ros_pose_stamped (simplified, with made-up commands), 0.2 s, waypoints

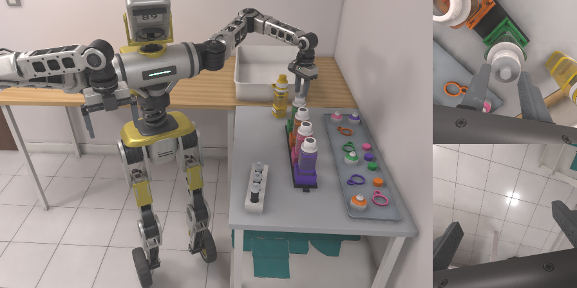R 348 -204 365, 0 0 -100, 0 100 0, 110. L 144 571 204, 0 0 -100, -99 -10 0, 35. Base. Camera 1232 -284 903, -75 32 -58, 41 91 -2
right_pose: {position: {x: 0.3482, y: -0.2038, z: 0.3646}, orientation: {x: 0.000, y: 1.000, z: 0.000, w: 0.000}}
right_gripper: {position: 0.1100}
left_pose: {position: {x: 0.1440, y: 0.5714, z: 0.2041}, orientation: {x: -0.743, y: 0.670, z: 0.001, w: 0.000}}
left_gripper: {position: 0.0346}
base: {forward: 0.0000, left: 0.0000, turn_left: 0.000}

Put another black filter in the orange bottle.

right_pose: {position: {x: 0.3482, y: -0.2041, z: 0.3646}, orientation: {x: 0.000, y: 1.000, z: 0.000, w: 0.000}}
left_pose: {position: {x: 0.1541, y: 0.5563, z: 0.2251}, orientation: {x: -0.743, y: 0.670, z: 0.001, w: 0.000}}
